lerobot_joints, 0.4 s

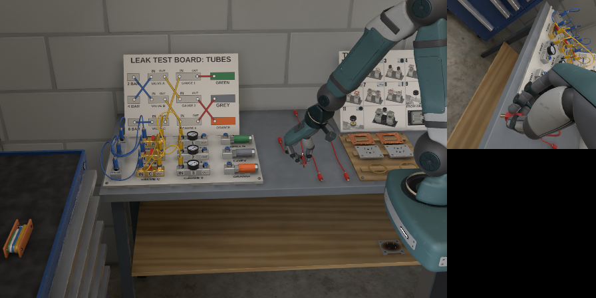R joints 47 9 140 3 -36, 311 -282 961, -30 -19 -93, 92 -30 -24, 4, tips 16 37 124, 23 54 125, 6 58 126. Torso joints 661. Base. Camera 632 1034 1797, -6 -85 -52, -100 7 0
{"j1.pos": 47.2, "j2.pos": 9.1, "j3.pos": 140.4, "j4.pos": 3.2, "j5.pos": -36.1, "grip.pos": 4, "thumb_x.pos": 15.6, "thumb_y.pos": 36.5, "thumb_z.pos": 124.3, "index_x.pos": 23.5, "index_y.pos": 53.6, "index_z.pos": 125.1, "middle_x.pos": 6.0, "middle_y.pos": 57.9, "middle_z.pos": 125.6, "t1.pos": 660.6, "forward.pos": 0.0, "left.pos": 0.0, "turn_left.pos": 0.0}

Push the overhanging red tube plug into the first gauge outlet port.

{"j1.pos": 45.8, "j2.pos": -3.1, "j3.pos": 132.2, "j4.pos": 28.2, "j5.pos": -36.1, "grip.pos": 0, "thumb_x.pos": 16.3, "thumb_y.pos": 48.8, "thumb_z.pos": 119.4, "index_x.pos": 22.5, "index_y.pos": 48.7, "index_z.pos": 123.2, "middle_x.pos": 5.6, "middle_y.pos": 50.3, "middle_z.pos": 122.3, "t1.pos": 660.6, "forward.pos": -0.1, "left.pos": 0.0, "turn_left.pos": 0.0}
